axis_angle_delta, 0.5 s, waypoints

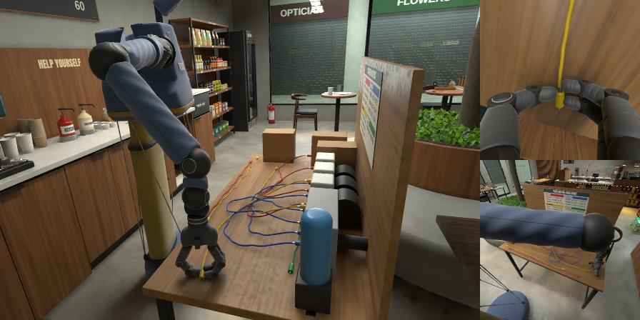R 366 -1012 2, -1 -6 -100, 100 5 -2, 7, tips 0 -16 158, 15 11 159, -15 16 160. Base. Camera 543 -1743 637, -5 94 -34, 100 4 -5

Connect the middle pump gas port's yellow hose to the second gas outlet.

position: -0.1 0.0 1.9; rotation: -0.70 0.69 0.20 0.2; gripper: 0.0; thumb: 0.0 0.9 -0.5; index: 0.0 -0.7 -0.3; middle: 0.0 -0.8 -0.4
base: 0.0 0.0 0.0
